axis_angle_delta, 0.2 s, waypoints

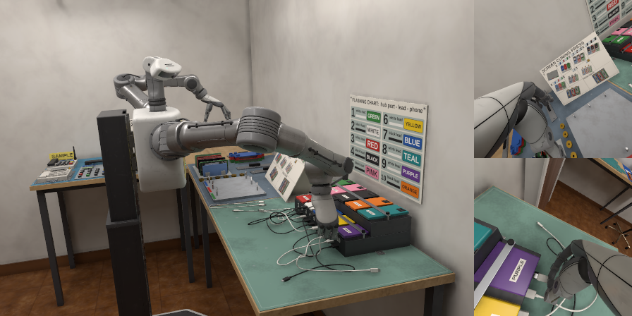R 540 -425 64, 13 39 -91, -18 -89 -41, 0, tips 18 39 122, 22 53 123, 7 48 68, -11 47 61. L 356 448 333, 0 0 -100, -100 0 0, 104, tips 9 10 133, 25 -112 135, 6 -113 135, -11 -113 131. Base. Camera -4 -1508 633, 22 95 -24, 97 -24 -5

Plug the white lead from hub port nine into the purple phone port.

right position: 0.2 0.1 0.0; rotation: -0.75 0.51 0.43 0.1; thumb: 0.0 0.8 -0.3; index: 0.0 -0.8 -0.5; middle: 0.0 0.0 0.1; ring: 0.0 0.0 0.0
left position: 0.0 0.0 0.0
base: 0.0 0.0 0.0
